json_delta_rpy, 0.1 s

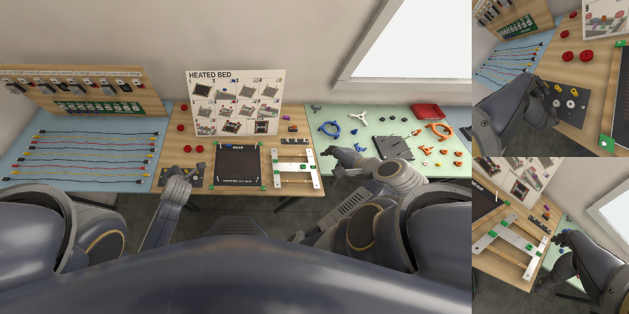R 322 -341 151, 0 0 -100, 100 0 0, 96, tips 15 -12 123, 21 106 124, 4 106 125, -13 107 122, -28 104 102. L 320 218 38, 8 -9 -99, -72 -69 0, 14, tips 17 -26 106, 17 -68 108, 7 -43 74, -10 -40 66, -22 -39 60. Base. Head 0 63. Camera 94 0 685, 45 0 -89, 0 -100 0

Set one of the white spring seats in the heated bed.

{"left": {"position": {"x": -0.1, "y": -0.1, "z": -3.7}, "grip": 0.16}}
